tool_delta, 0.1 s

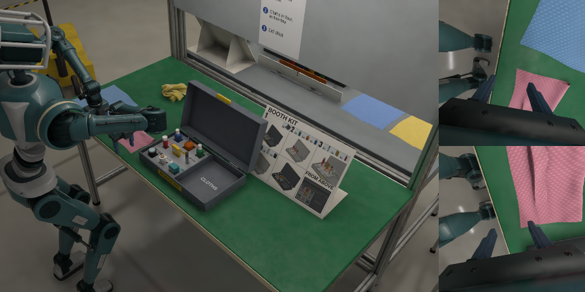R -413 1255 1455, -1 100 0, 72 1 69, 66. L -557 1256 1617, 0 100 1, 70 0 72, 66. Base. Camera 2094, 1 65 76, 100 -1 0

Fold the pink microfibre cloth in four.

R500500482500500500500 L500500482500500500500 B500500500
